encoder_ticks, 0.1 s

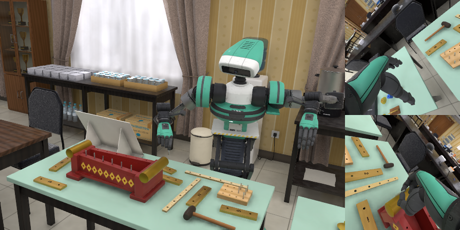R joints 10 47 15 122 59 -83 -1, 467 -326 214, 5 3 -100, 95 32 6, 0, tips 17 37 105, 19 54 107, 6 45 64, -10 42 58, -22 41 52. L joints 59 92 -34 128 86 -68 25, 437 301 320, 0 0 -100, -97 24 0, 96, tips 15 12 123, 21 -106 124, 4 -106 125, -13 -107 122, -28 -104 102. Torso joints 229. Base. Camera 1902 -36 867, -94 -18 -30, -20 98 4
2166,2583,2216,3442,2714,1100,2039,0,17,37,105,19,54,107,6,45,64,-10,42,58,-22,41,52,2719,3099,1657,3508,3031,1271,2333,96,15,12,123,21,-106,124,4,-106,125,-13,-107,122,-28,-104,102,229,0,0,2048

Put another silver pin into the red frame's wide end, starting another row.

2126,2594,2306,3383,2766,1098,1944,0,18,40,104,19,51,106,6,45,64,-11,42,57,-21,41,52,2719,3098,1657,3508,3030,1270,2334,96,15,12,123,21,-106,124,4,-106,125,-13,-107,122,-28,-104,102,229,0,0,2048
